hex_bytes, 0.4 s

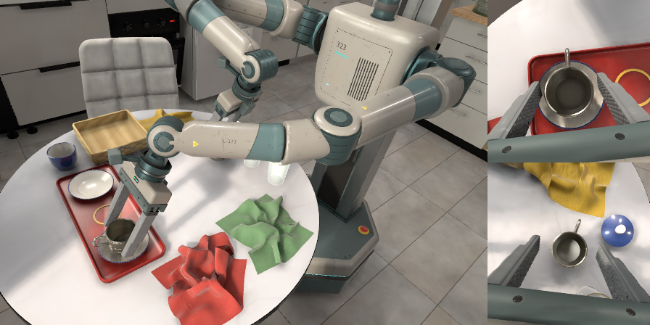R -10 566 815, -32 91 28, 67 1 75, 87. L -209 627 457, -39 87 -31, -62 0 78, 86. Camera 1409, 7 64 76, 99 -11 0

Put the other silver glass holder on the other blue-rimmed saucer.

7E780D8618008008005118227EE6337E9800812542
